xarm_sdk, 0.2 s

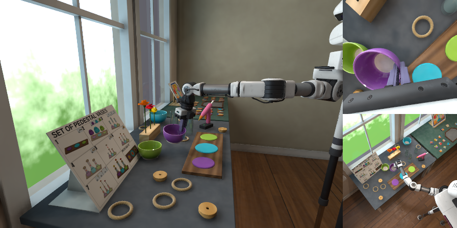R 879 269 902, 19 -3 -98, -37 -93 -4, 6. Base. Camera 460 1201 1255, 45 -86 -26, -89 -46 0
arm.set_servo_cartesian([878.8, 269.1, 901.6, -177.5, -11.0, -22.0])
arm.set_gripper_position(45)
base.move(0.0, 0.0, 0.0)

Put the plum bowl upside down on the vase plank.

arm.set_servo_cartesian([866.8, 280.4, 924.4, -185.7, -21.5, -12.2])
arm.set_gripper_position(0)
base.move(0.3, -0.1, 0.0)
